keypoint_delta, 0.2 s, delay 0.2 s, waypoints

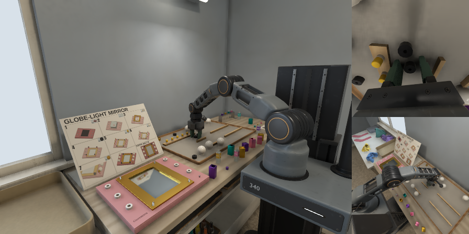R 118 432 1144, 0 100 -1, 86 0 -51, 40. Base. Camera 450, -1 25 97, 100 3 0

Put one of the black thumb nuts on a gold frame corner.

R500505501520500487480500510 B500500500
